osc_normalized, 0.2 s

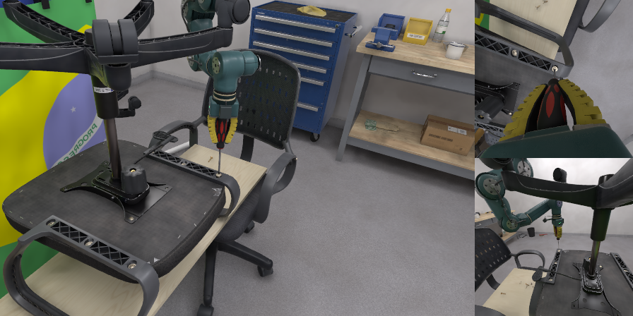R 112 -156 893, -1 -3 -100, 81 59 -3, 15. Base. Camera 529 -955 1425, -34 76 -55, 89 45 7

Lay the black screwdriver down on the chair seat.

[-0.002, 0.005, -0.001, 0.007, -0.008, 0.708, 0.93, 0.000, 0.000, 0.000]
